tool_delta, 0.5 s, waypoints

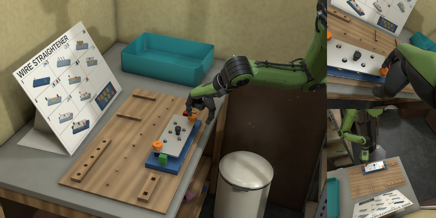R 129 717 1038, 0 100 -1, -77 1 63, 33, tips 15 17 124, 14 86 126, 7 44 74, -10 40 66. Base. Camera 808, 1 55 83, 100 -2 0

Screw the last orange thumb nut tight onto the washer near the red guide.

R500500499500500500537t500476501i507513500m498535546r500500500 B500500500
